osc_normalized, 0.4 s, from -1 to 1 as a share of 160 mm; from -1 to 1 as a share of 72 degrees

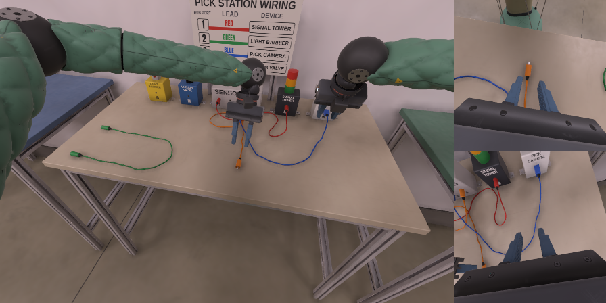R 650 -352 1035, 42 -14 -90, -31 -95 0, 32. L 659 -98 937, -40 17 -90, 38 92 0, 32. Camera 145 -12 1383, 72 -6 -69, -9 -100 0

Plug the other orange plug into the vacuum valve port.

[0.003, 0.001, -0.002, 0.000, 0.000, 0.000, 0.43, -0.036, -0.004, -0.086, -0.005, -0.002, 0.077, 0.42]
